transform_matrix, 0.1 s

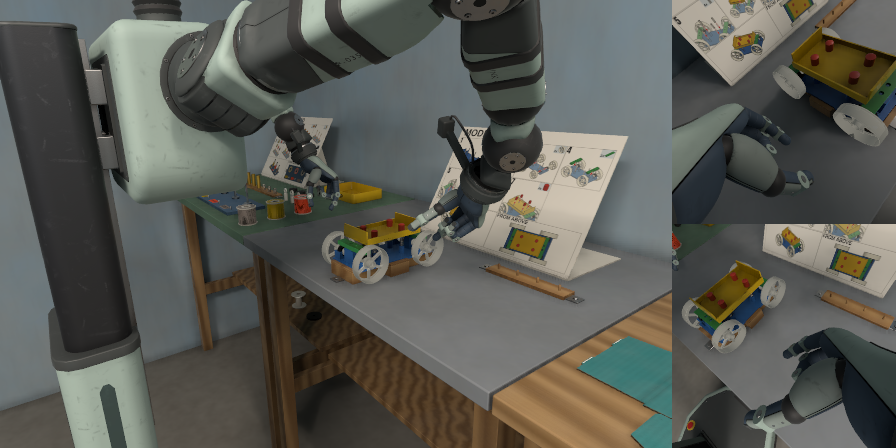R 362 -232 156, -50 59 -63, 86 26 -44, 48, tips 12 -2 105, 13 81 105, 5 37 63, -9 34 56. L 403 160 119, -36 -32 -88, -92 29 28, 23, tips 12 -14 105, 12 -62 105, 5 -37 63, -8 -34 56. Base. Camera -120 -728 374, 51 81 -28, 84 -54 -4
right matrix: 0.099 0.858 -0.505 0.362 0.761 0.261 0.593 -0.232 0.641 -0.443 -0.627 0.156; gripper: 0.048; thumb: 0.012 -0.002 0.105; index: 0.013 0.081 0.105; middle: 0.005 0.037 0.063; ring: -0.009 0.034 0.056
left matrix: -0.161 -0.918 -0.362 0.403 -0.903 0.285 -0.321 0.160 0.398 0.275 -0.875 0.119; gripper: 0.023; thumb: 0.012 -0.014 0.105; index: 0.012 -0.062 0.105; middle: 0.005 -0.037 0.063; ring: -0.008 -0.034 0.056
base: 0.000 0.000 0.000

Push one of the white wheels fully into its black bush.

right matrix: 0.099 0.858 -0.504 0.362 0.761 0.261 0.594 -0.232 0.641 -0.443 -0.627 0.156
left matrix: -0.243 -0.927 -0.286 0.417 -0.930 0.306 -0.203 0.135 0.275 0.217 -0.937 0.120; gripper: 0.012; thumb: 0.012 -0.023 0.105; index: 0.012 -0.056 0.105; middle: 0.005 -0.037 0.062; ring: -0.009 -0.034 0.055
